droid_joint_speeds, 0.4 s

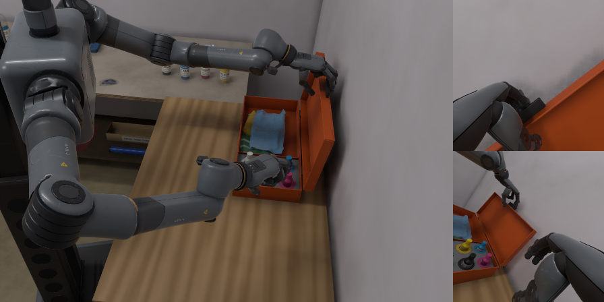R joints 13 97 -42 118 -22 -7 108, 553 -268 223, 39 18 -90, 83 36 43, 62, tips 17 7 123, 27 86 125, 6 86 125, -13 40 67. L joints 53 22 -36 72 18 -45 32, 799 47 271, 43 -13 -89, -85 27 -45, 42, tips 17 -18 123, 26 -77 125, 6 -76 124, -13 -40 67. Torso joints 709. Base. Camera 270 -999 1027, 17 72 -67, 98 -19 4

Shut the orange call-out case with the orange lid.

[0.00, 0.00, 0.00, 0.00, 0.00, 0.00, 0.00, 0.35, 0.000, 0.000, 0.000, 0.000, 0.000, 0.000, 0.000, 0.000, 0.000, 0.000, 0.000, 0.000, 0.07, 0.07, 0.02, 0.13, 0.26, -0.38, -0.09, 0.57, 0.000, 0.000, 0.000, 0.000, 0.000, 0.000, 0.000, 0.000, 0.000, 0.000, 0.000, 0.000, 0.000, 0.000, 0.000, 0.000]
